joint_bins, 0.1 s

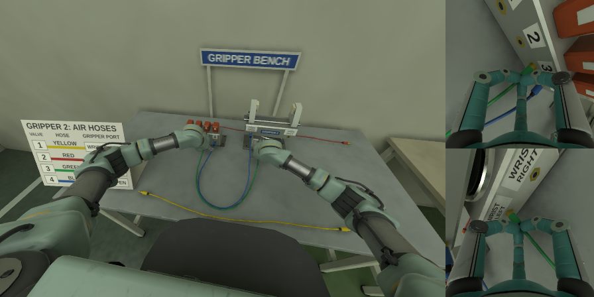R joints 53 22 -68 89 44 -83 -97, 657 -94 41, 67 5 -74, -73 -7 -68, 2, tips 0 -9 131, 11 3 134, -7 1 135. L joints 61 35 -76 90 56 -77 -98, 658 194 45, 60 -1 -80, 80 -1 60, 2, tips 0 9 130, 9 -2 134, -9 -1 135. Torso joints 408. Base. Camera 108 13 623, 68 10 -73, 15 -99 0

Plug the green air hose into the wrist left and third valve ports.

128 128 128 128 128 128 128 31 128 126 128 130 130 129 125 130 129 128 128 128 128 128 128 128 31 128 130 129 131 126 129 125 126 129 128 128 128 128
